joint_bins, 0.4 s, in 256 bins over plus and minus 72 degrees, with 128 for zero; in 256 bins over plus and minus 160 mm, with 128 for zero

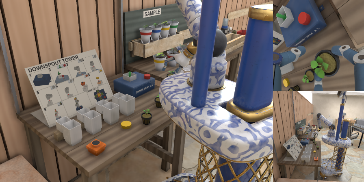R joints 6 51 -35 124 97 61 19, 459 -113 142, 44 41 -80, -58 -55 -60, 60, tips 0 -38 147, 33 19 147, -33 19 147. Torso joints 575. Base. Camera -640 733 710, 78 -44 -45, -49 -87 0

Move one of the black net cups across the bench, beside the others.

144 142 128 131 128 137 102 82 128 128 128 128 128 128 128 128 128 128 128 128 128
